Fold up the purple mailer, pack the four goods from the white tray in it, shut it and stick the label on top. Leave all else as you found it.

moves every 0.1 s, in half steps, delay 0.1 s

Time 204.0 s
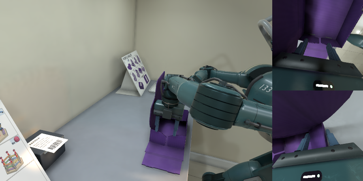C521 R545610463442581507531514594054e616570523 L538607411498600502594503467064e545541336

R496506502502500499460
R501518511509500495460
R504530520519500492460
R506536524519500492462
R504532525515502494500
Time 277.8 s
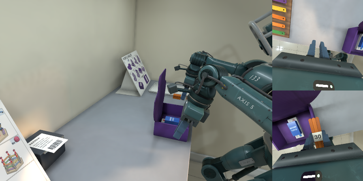C521 R569594474481598508536499593029e610550541 L539585374469594511533500594015e599558311

R445512382499494503500
R444512385500494500500
R446512388498494501500
R454510402
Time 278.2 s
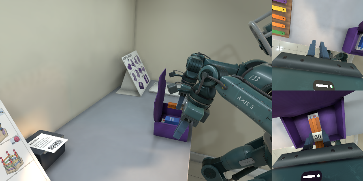C521 R558596449481598508533499594029e596550518 L539585374469594511533500594015e599558311

R465508428
R477504460500498500500
R490502485
R496500497
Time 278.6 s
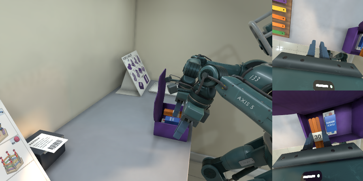C521 R552598436481598507531499595029e591550501 L539585374469594511533500594015e599558311

R498500501499500503500
hold
hold
R496530502
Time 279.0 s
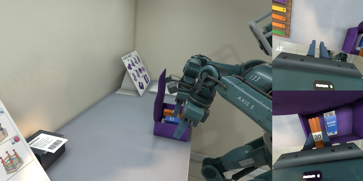C521 R552598436480598507531500595029e591550501 L539585374469594512533500594015e599558311

R492564502
R488588504
R488588502
R492570502
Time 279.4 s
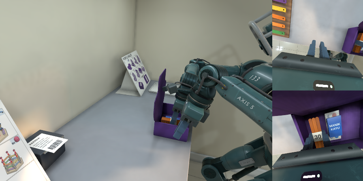C521 R549613436480598507531500595029e591558501 L539585374469594511533500594015e599558311

R495544503
R498520501
hold
R500500500
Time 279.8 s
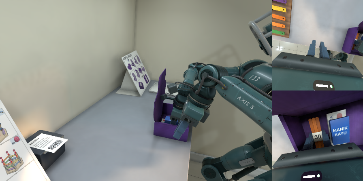C521 R549620436480598507531500595029e591561501 L539585374469594512533500594015e599558311

hold
R500500500500500500519
hold
hold
hold
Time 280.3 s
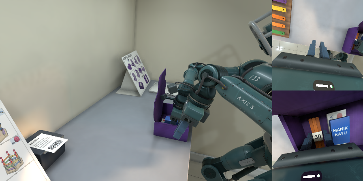C521 R549620436480598507531500595047e591561501 L539585374469594512533500594015e599558311

hold
hold
R500494500
R506468499
R512438498
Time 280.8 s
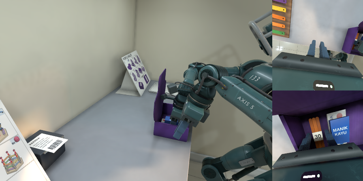C521 R549619436480598507531500595048e591561501 L539585374469594511533500594015e599558311

R520412499
R524404508500502500500
R534422539499508498500
R541452574501512497500
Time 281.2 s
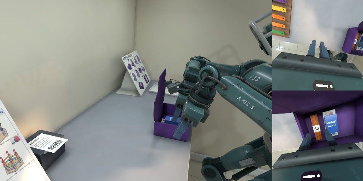C521 R554601437480598506532500595048e591553503 L539585374469594512533500594015e599558311

R546476600502516499500
R549486612500518500500
R551488620499518498500
R552490622501518497500
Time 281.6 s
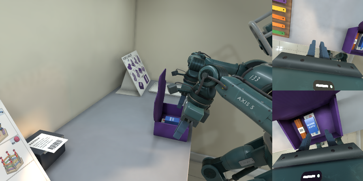C521 R563595458481598508542501591048e597549521 L539585374469594512533499594015e599558311

R551490620502520499500
R551490620502520499500
R551490620501518497500
R550490623501518497500
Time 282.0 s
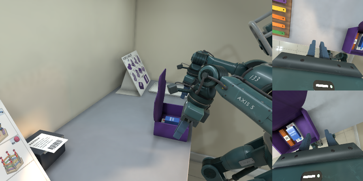C521 R575592486482598511555500583048e616549548 L539585374469594512533499594015e599558311

R541492623500522500500
R532494626502524499500
R510496628501528497500
R492498628501530497500
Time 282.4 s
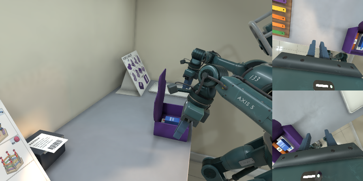C521 R582591509484598514567500575048e632551559 L539585374469594512533499594015e599558311

R479500628502532499500
R475500628502532499500
R474500627500534500500
R474500627501534502500e523496506
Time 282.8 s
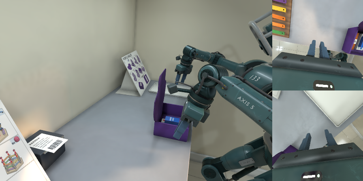C521 R577590539489598517584500555048e647554565 L539585374469594512533500594015e599558311

R472500628503532501500e511498503
R472498628503532501500e500498500
R471502626502534499500
R471502626503534501500
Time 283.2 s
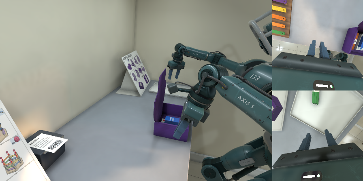C521 R572590563493598519593500536048e648554565 L539585374469594511533500594015e599557311

R470512624503530501500
R473526620501526502500
R476552605503516501500
R478570588503508501500
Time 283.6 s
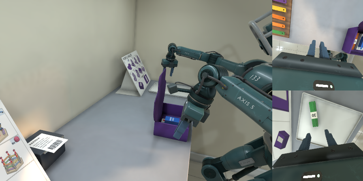C521 R566595590497598520599500515048e640555563 L539585374469594512533500594015e599557311

R483568563
R489550540
R493526517
hold
